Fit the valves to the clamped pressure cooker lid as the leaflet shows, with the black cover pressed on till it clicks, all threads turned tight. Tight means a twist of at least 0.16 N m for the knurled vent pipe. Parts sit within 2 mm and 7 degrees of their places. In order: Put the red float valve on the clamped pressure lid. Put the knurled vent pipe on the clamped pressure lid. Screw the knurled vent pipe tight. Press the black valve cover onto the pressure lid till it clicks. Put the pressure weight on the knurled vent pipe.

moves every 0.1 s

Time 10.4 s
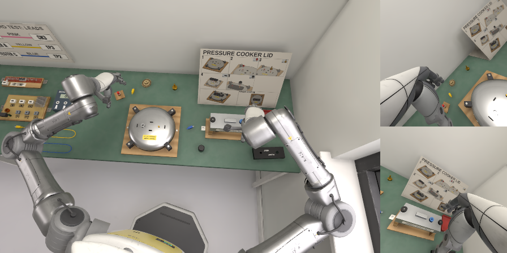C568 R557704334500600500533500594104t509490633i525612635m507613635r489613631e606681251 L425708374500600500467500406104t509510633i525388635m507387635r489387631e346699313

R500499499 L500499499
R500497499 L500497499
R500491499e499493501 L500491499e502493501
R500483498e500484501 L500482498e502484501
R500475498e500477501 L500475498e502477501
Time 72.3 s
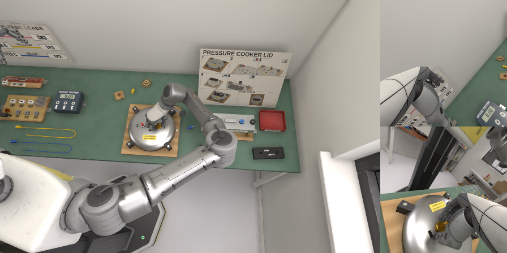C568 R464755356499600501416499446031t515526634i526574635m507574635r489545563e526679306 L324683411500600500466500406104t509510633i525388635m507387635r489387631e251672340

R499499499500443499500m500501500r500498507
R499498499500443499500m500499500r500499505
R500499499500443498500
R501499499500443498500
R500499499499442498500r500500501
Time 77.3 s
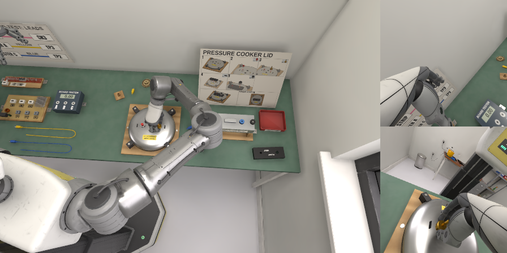C568 R464756356501600500451500413019t516532634i526566635m508567635r489546560e518678317 L324683411500600500466500406104t509510633i525388635m507387635r489387631e251672340

R501499499501531501500t503534486
R500500499500528501500t503534486
R500499499500527500500t502531488i497485495m498482493
R501499499501528500500t502529489m498483493
R501499499501528500500t502526491i498487496m499485494
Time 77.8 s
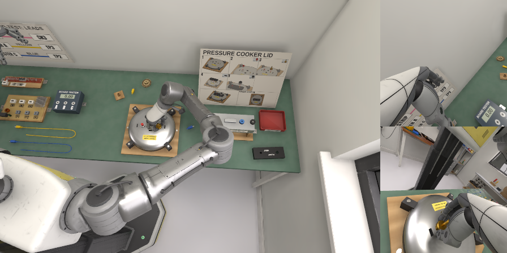C568 R464756356501600499413500450019t516532634i526566635m507567635r489546560e526680305 L324683411500600500466500406104t509510633i525388635m507387635r489387631e251672340

R501500499501528501500t502525491
R501500499501527501500t502529489i497485495m499484493
R501500499501524500500t503533487i496484494m498482492
R501500499500519500500t503535485i496483493m498481491
R501499499500511500500t503534485
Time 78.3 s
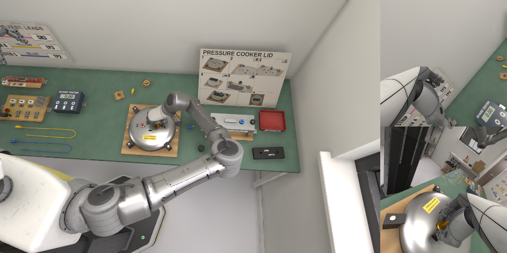C568 R464756356500600499400500493018t516532634i526566635m506566635r489546560e532680295 L324683411500600500466500406104t509510633i525388635m507387635r489387631e251672340

Rt503534485
Rt503534485
Rt503534486
R500499499t502526490i497487495m500486493
Rt500509498i499495499m500495498
R500498499t500499500i500501500m500501500
hold
R501495499t500499500i500501500m500501500
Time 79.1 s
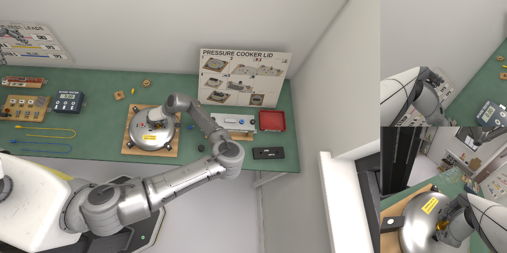C568 R464756356500600500400500497020t515531634i527568635m506568636r489546560e533679294 L324683411500600500466500406104t509510633i525388635m507387635r489387631e251672340

R501484499i500501500
R501471499501501500500t500497500i500502500m500502500
R500460499500504500500t499494500i499507500m500507500r500499503
R501452498500507500500t499491500i499510500m500510500r500498506
R509446497500510500500t498490500i499512500m501512500r500497507
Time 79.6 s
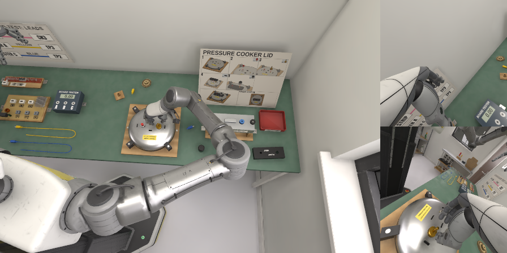C568 R464740357500600500400500502033t514525634i526574635m506575636r489545563e535670291 L324683411500600500466500406104t509510633i525388635m507387635r489387631e251672340

R520446494500512500500t498489500i500512500m501512500r500498507
R536458490499513500500t498489500i500512500m501512500r500499505
R551473486499514500500t498489500i500511500m500511500r500500504
R560487484500516501500t498489500i500511500m500511500
R563496483500516501500t498489500i500511500m500511500
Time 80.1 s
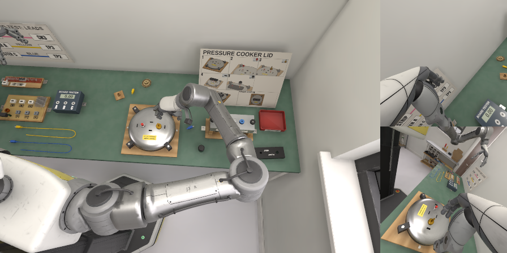C568 R484722352500600500404500527067t512509634i526592636m507593636r489543571e542656271 L324683411500600500466500406104t509510633i525388635m507387635r489387631e251672340

R564500484500517500500t498489500i500511500m500511500
R564501484500517499500t499493500
R562500484500518499500
R562500484500518500500
R562500484500519500500
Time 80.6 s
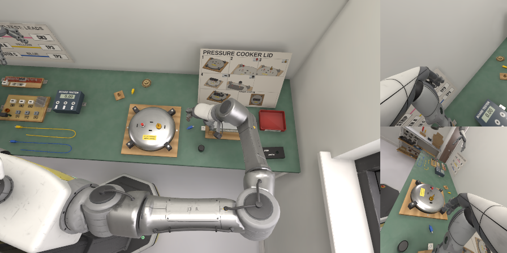C568 R517722344499600500417499556089t510498634i526603636m507603636r489543571e542649250 L324683411500600500466500406104t509510633i525388635m507387635r489387631e251672340

R562500484500519499500
R562499484500519499500
R562499484499518499500e497490487
R561500484499518499500
R561500484500519499500
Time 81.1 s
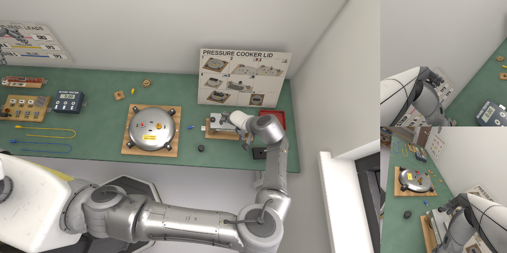C568 R550722336499600500440500580089t510498634i526603636m507603636r489543571e541645241 L324682411500600500466500406104t509510633i525388635m507387635r489387631e251672340

R562500484500518499500
R562499484500518499500
R561500484500517499500
R559504485500517499500
R555516486500516499500
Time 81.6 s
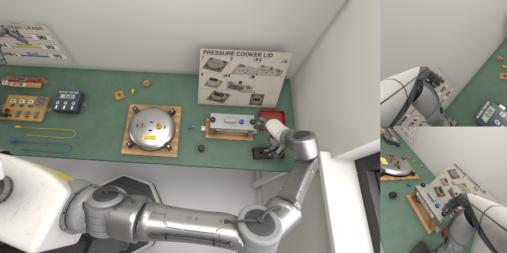C568 R583722327499600500469499595089t510498634i526603636m507603636r489543571e541649242 L324682411500600500466500406104t509510633i525388635m507387635r489387631e251672340

R549530488500515499500
R534544492499514499500
R518552495499512498500
R507550498500510498500
R502544499500508499500
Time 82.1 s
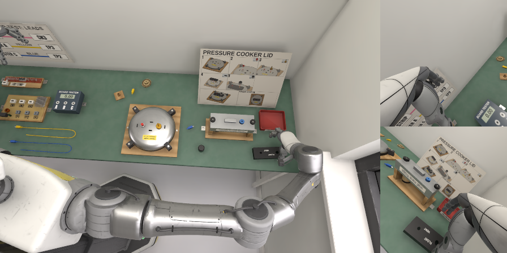C568 R599744323499600500492500600089t510498634i526603636m507603636r489543571e542664248 L324682411500600500466500406104t509510633i525388635m507387635r489387631e251672340

R500533500500506499500
R498526500
R499517500500501499500
R498511500
R499504500
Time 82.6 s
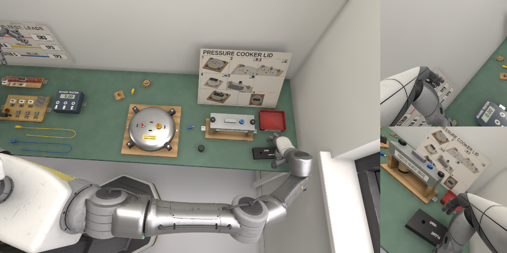C568 R600757323499600500497500600089t510498634i526603636m507603636r489543571e542673250 L324682411500600500466500406104t509510633i525388635m507387635r489387631e251672340

R499501500
hold
hold
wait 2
R498498500
R497498500
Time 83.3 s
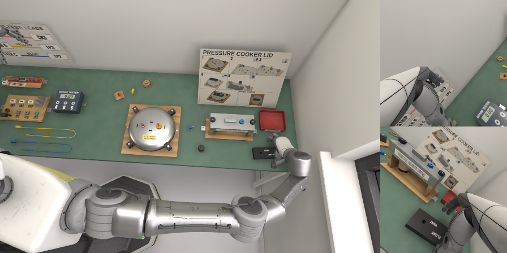C568 R600757323500600500497500600089t510498634i526603636m507603636r489543571e542673250 L324682411500600500466500406104t509510633i525388635m507387635r489387631e251672340

hold
hold
hold
R498504499t501503500i500497500m500497500
R498509499t501505500i500496500m500496500
R498513499500501500500i500496500m500496500
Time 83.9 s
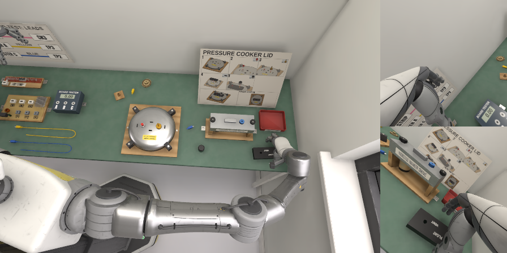C568 R599759324500600500497500600084t510501634i526601636m507601636r489543571e542674250 L324682411500600500466500406104t509510633i525388635m507387635r489387631e251672340

R498515499t501505500i500496500m500495500
R498515499t501505500i500496500m500495500
R498514499t501505500i500496500m500495500
R499509499t501505500i500496500m500495500
R499506499t501505500i500496500m500495500
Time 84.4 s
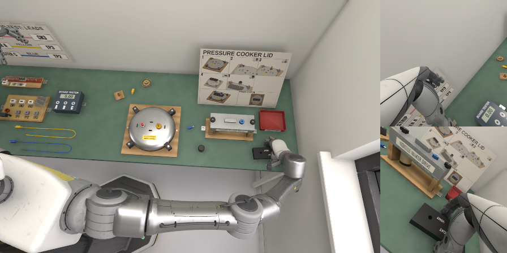C568 R599767323499600500498500600070t512508634i526595636m507594636r489543571e540680252 L324682411500600500466500406104t509510633i525388635m507387635r489387631e251672340

Rt501505500i500496500m500495500
Rt501504500i500496500m500495500
Rt501504500i500496500m500495500
Rt501504500i500495500m500495500
Rt501504501i500495500m500494500
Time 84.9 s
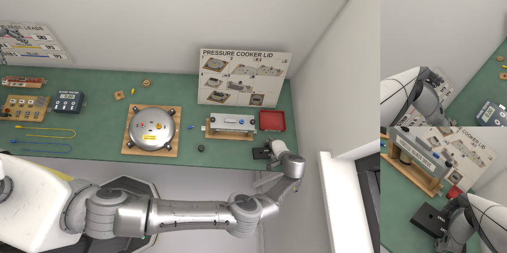C568 R599767323500600500498500600057t513515634i526589636m507586636r489543571e540681252 L324682411500600500466500406104t509510633i525388635m507387635r489387631e251672340

Rt501504501i500495500m500494500
Rt500499500i500495500m500500499
Ri500495500
Rt501508499m500495499
Rt502528495i499489498m500486497r500501497
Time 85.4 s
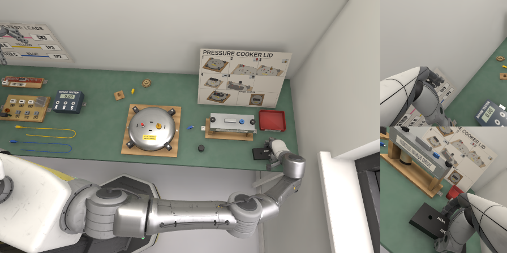C568 R599767323500600500498500600054t513514634i526583636m507584635r489543571e540681252 L324682411500600500466500406104t509510633i525388635m507387635r489387631e251672340

Rt505544487i498481496m500478494r500500497
Rt505547484i498478494m499477492r500500497
R499497500t505548484i498476494m499475492r500500497
R499485500t505547484r500500497
R499469499500498500500t505547483r500500497
